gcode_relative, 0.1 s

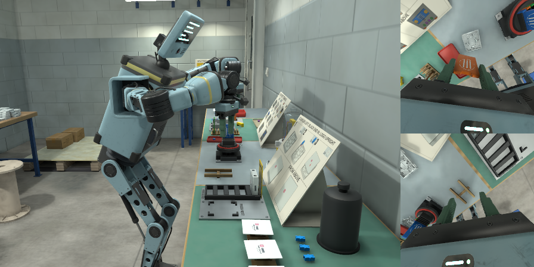R 469 -301 204, 0 0 -100, -35 -94 0, 56. L 437 199 230, 1 1 -100, -65 -76 -1, 53. Base. Camera 630 -1511 506, -21 95 -24, 98 21 -1

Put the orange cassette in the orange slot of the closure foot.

T2 G91 G1 X0.5 Y-25.8 Z8.1 A0.4 B0.1 C-4.8 S43.4
